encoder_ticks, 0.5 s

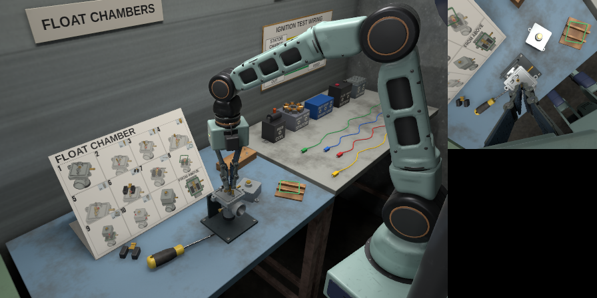R joints -16 15 12 105 -3 61 51, 426 195 157, -1 0 -100, -37 -93 0, 6. Torso joints 284. Base. Camera -198 622 719, 71 -47 -52, -56 -82 -3
1869,2214,2184,3244,2012,2742,2626,6,284,0,0,2048

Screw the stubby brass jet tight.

1791,2213,2093,3241,2037,2744,3242,0,284,0,0,2048
